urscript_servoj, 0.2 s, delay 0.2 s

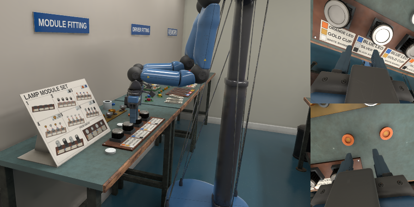R joints -21 9 79 0 -88 30, 464 -70 872, 0 0 -100, -17 -99 0, 49. L joints 16 -3 99 0 -95 -14, 402 308 899, 0 0 -100, 3 -100 0, 49. Torso joints 832. Base. Camera 134 1548 1314, 13 -96 -25, -99 -14 4
servoj([-0.3622, 0.1608, 1.3761, 0.0018, -1.5356, 0.5290]) # right
rq_move(123) # right
servoj([0.2805, -0.0603, 1.7200, 0.0004, -1.6565, -0.2472]) # left
rq_move(122) # left
set_torso([0.832])
set_base([0.000, 0.000, 0.0000])

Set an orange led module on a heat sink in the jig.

servoj([-0.1996, 0.1521, 1.3139, -0.0026, -1.4599, 0.3814]) # right
servoj([0.2812, -0.0603, 1.7196, 0.0005, -1.6565, -0.2481]) # left
set_base([0.000, 0.000, -0.0003])
